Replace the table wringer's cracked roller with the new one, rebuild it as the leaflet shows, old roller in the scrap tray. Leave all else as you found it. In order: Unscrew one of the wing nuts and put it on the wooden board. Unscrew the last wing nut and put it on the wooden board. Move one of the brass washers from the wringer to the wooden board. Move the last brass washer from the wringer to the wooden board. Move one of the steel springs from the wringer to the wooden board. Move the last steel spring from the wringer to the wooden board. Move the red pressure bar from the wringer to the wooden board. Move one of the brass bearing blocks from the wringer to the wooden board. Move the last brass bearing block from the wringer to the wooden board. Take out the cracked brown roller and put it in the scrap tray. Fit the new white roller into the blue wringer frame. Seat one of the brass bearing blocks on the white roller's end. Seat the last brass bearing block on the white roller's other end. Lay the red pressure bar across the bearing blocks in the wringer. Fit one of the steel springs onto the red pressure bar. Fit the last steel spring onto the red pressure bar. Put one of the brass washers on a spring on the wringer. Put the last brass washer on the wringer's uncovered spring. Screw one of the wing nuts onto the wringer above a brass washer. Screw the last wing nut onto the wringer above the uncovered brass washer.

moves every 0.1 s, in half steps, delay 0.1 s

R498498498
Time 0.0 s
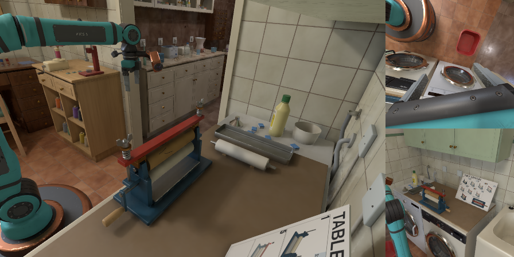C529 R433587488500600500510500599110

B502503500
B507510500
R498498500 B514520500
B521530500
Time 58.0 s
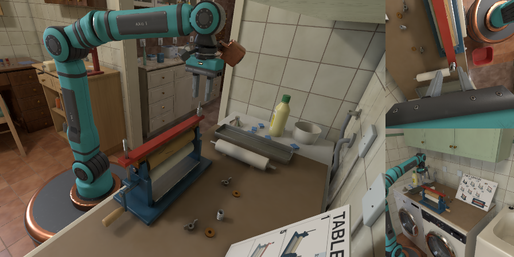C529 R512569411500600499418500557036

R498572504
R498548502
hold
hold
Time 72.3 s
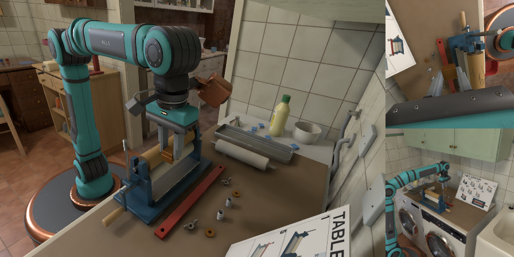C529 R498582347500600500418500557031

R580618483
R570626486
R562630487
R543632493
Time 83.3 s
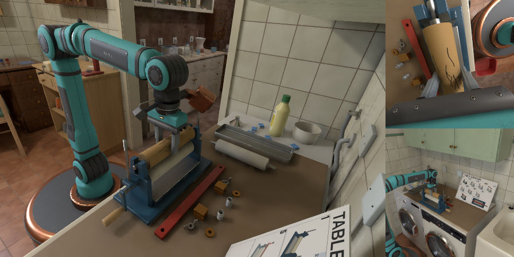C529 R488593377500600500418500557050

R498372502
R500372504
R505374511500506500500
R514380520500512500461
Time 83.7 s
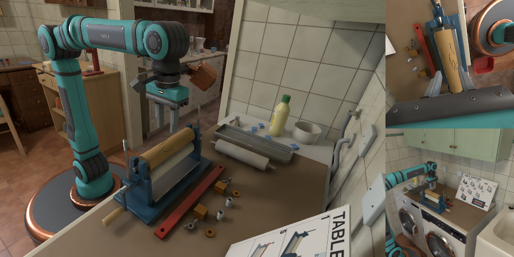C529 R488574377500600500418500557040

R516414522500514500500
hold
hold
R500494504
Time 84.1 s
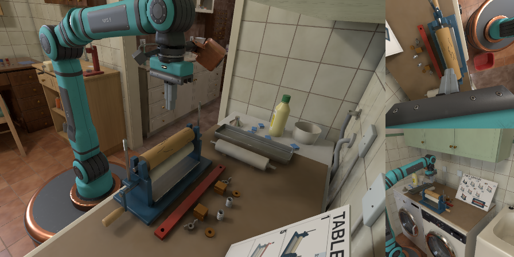C529 R490563380500600500422500562000

hold
R498498502500500500540
R498498502500500500540
R498498502500500500540
R498498502500500500540
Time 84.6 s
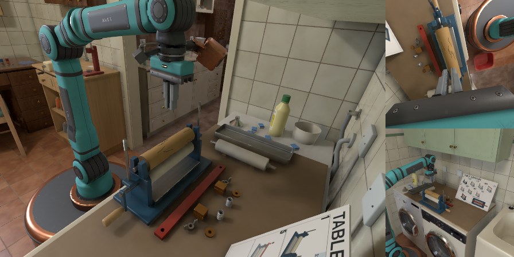C529 R490563380500600500422500562029

R498498502500500500530
hold
hold
R496510500500498500500
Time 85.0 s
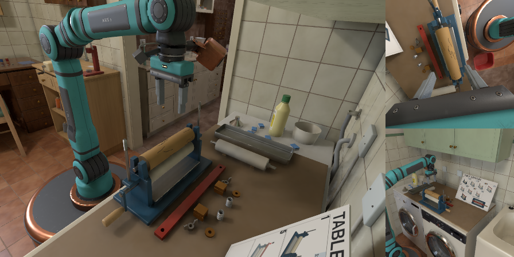C529 R490563380500600500422500562070

R492528497500496500500
R489558493500494500500
R486588486500490500500
R486606486500490500500
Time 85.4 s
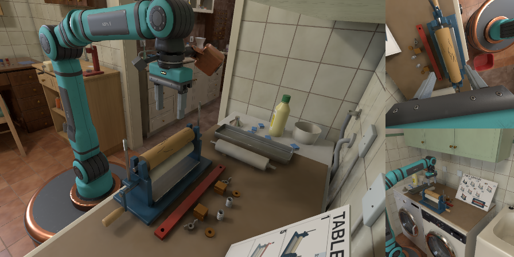C529 R489571379500600500420500560070

R489610491
R493604495
R494596499
R496586500
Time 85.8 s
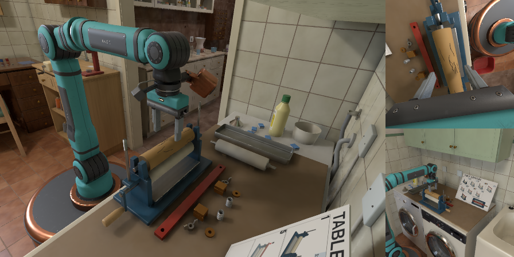C529 R488588377500600500418500557070

R498574502
R498554502
hold
R498512502
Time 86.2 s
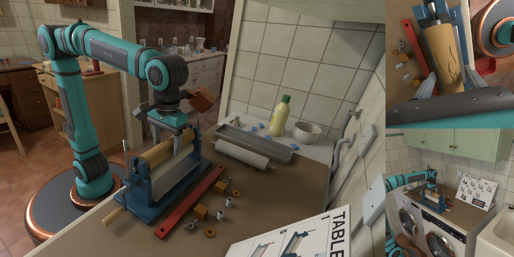C529 R488598377500600500418500558070

R498502502500498498460
R498498502500498500460
R498498502500500500460
R498498502500500500460
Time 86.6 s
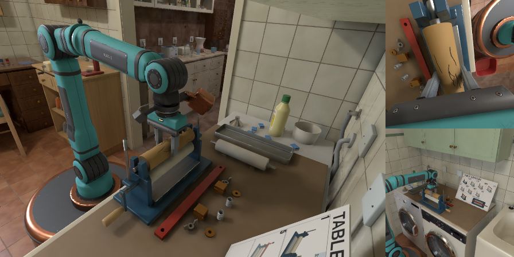C529 R488599377500600500418500557049

R498496502500500500490
R498496502500500500490
R498496502500500500490
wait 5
R500494502
R500474502
R500448502
R498414502
R498386502
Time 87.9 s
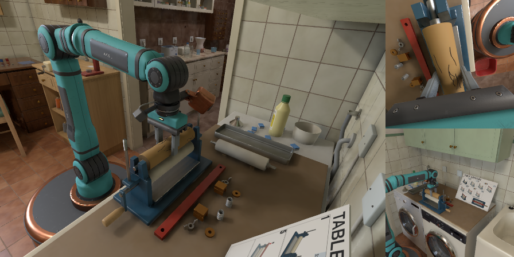C529 R488595377500600500418500557049

R498372502
R500366504
R505368511500506500500
R514374520500512500500
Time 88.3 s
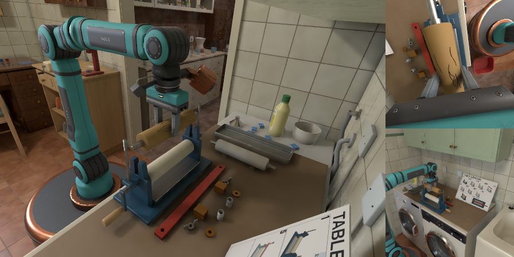C529 R488576377500600500418500557049

R532404540500526500500
R548438558500538500500
R558468573500546500500
R563484580500550498500
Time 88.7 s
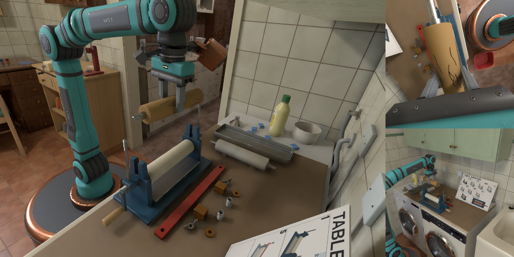C529 R493562383500600500427500568049

R563492582500552498500
R565494582500552498500
R565496582500552498500
R567496580500552498500
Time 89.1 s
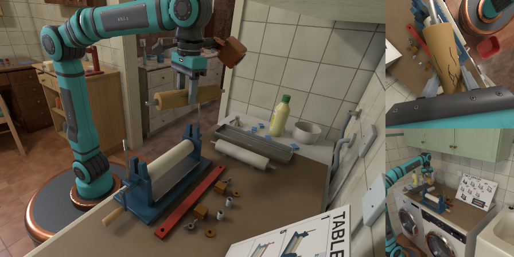C529 R503562395500600500449500586049

R565494582500552498500
R565496582500552498500
R565496582500552498500
R565496580500552498500
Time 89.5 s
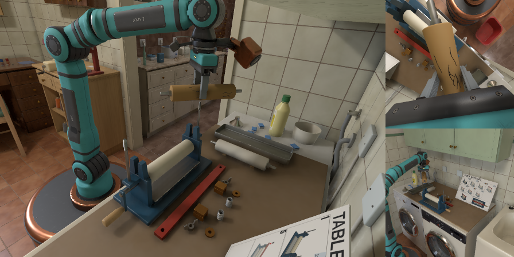C529 R513562408500600500476500597049

R565494580500552498500
R565494580500550500500
R565496580500550500500
R565498580500550500500
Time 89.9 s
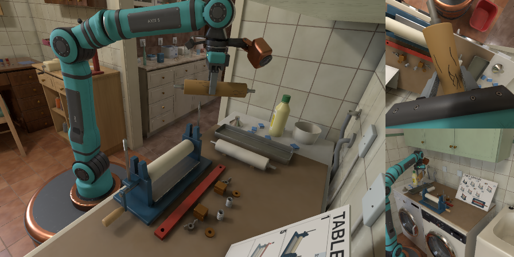C529 R524562420500600500504500600049

R563512580500552498500
R561532578500552498500
R554568569500548498500
R545602560500544500500
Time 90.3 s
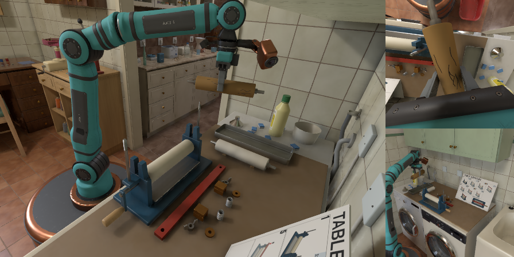C529 R534565433500600499533501595049

R537626549500538500500
R528634539500532500500
R523618531500526498500
R516594522500520498500
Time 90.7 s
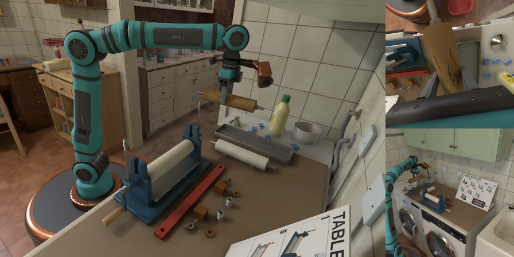C529 R541587441499600499553501585049

R508556515
hold
R500504502500502500500
R498496500
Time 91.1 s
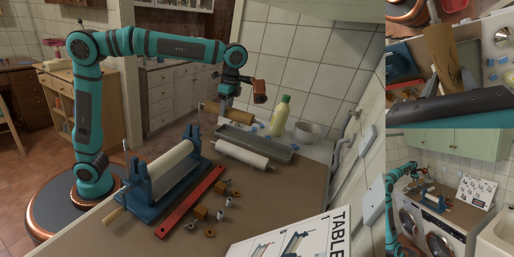C529 R542595443500600500557500582049

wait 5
R496494500
hold
hold
R516504498
R538514498
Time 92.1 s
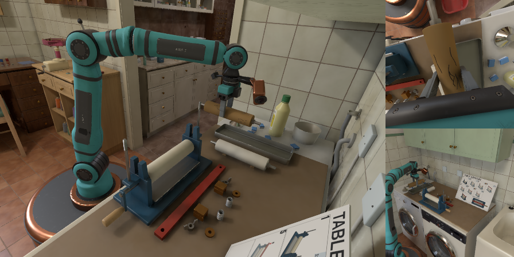C529 R542595443500600500558500582049

R573528496
R599540497
R617548498500498498500
R623556496
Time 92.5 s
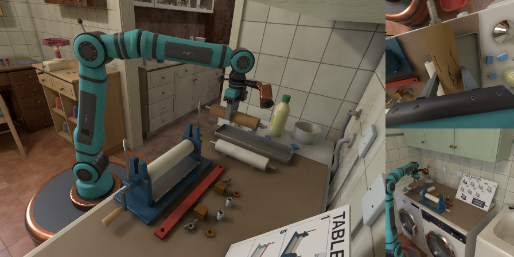C529 R553600443499600500558501582049

R613566497
R597576497
R565586497
R536590498
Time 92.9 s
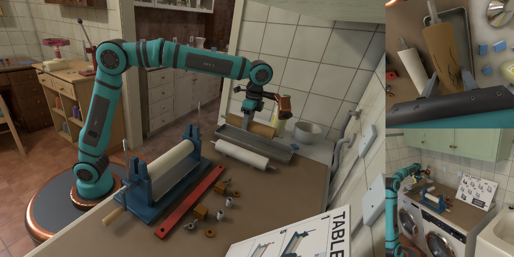C529 R571611443500600500557500582049

R514576498
R502554498
R498528500
R496514500500500500511
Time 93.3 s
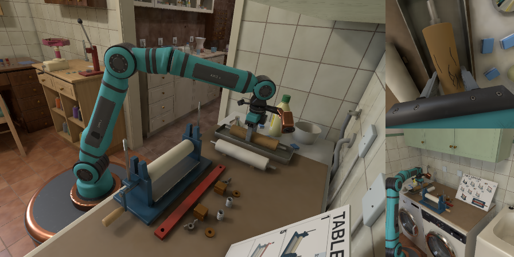C529 R574624443500600500557500582049

R498502500
hold
hold
hold
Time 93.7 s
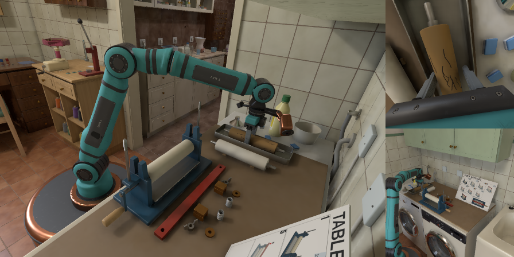C529 R574625443500600500557500582061

hold
R498480500
R498458500
R496424500
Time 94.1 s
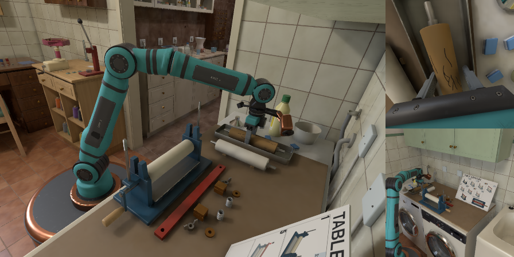C529 R574624443500600500557500582060

R491398495
R473394477
R449404456500500500510
R425434435
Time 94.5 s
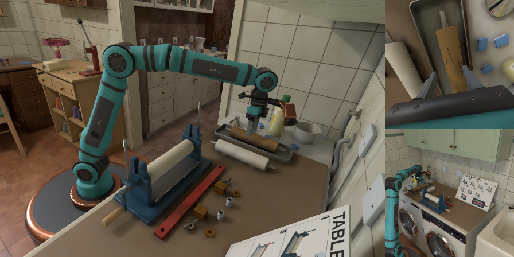C529 R572610441500600500557500582060

R408462423
R401484416
R403494416
R416496426
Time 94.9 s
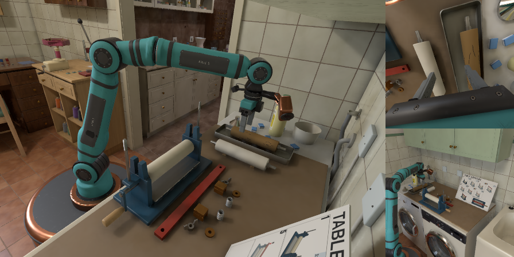C529 R559604429500600500557500582070

R434498444
R460498465
hold
hold
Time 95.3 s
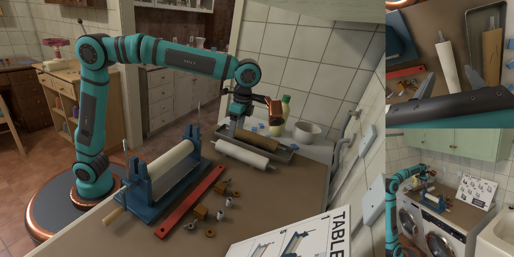C529 R549604420500600500557500582070

hold
R498496502
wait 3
R507512495
R518528486
